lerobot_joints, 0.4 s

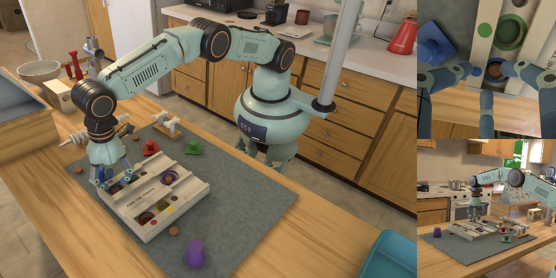R joints 3 56 41 -2 74 -75, 669 -39 70, 0 -4 -100, 29 96 -4, 38, tips 0 -27 147, 23 14 147, -23 14 147. Torso joints 269. Base. Camera 894 508 626, -59 -53 -61, -68 73 3
{"j1.pos": 2.5, "j2.pos": 56.5, "j3.pos": 41.3, "j4.pos": -2.0, "j5.pos": 74.1, "j6.pos": -75.2, "grip.pos": 27, "thumb_x.pos": 0.0, "thumb_y.pos": -27.1, "thumb_z.pos": 146.6, "index_x.pos": 23.4, "index_y.pos": 13.9, "index_z.pos": 146.6, "middle_x.pos": -23.1, "middle_y.pos": 13.6, "middle_z.pos": 146.6, "t1.pos": 269.0, "forward.pos": 0.0, "left.pos": 0.0, "turn_left.pos": 0.0}

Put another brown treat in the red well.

{"j1.pos": 3.9, "j2.pos": 52.2, "j3.pos": 46.7, "j4.pos": -6.8, "j5.pos": 68.7, "j6.pos": -88.9, "grip.pos": 38, "thumb_x.pos": 0.0, "thumb_y.pos": -34.6, "thumb_z.pos": 146.5, "index_x.pos": 30.7, "index_y.pos": 17.9, "index_z.pos": 146.5, "middle_x.pos": -30.3, "middle_y.pos": 17.6, "middle_z.pos": 146.5, "t1.pos": 269.1, "forward.pos": -0.2, "left.pos": -0.1, "turn_left.pos": 0.0}
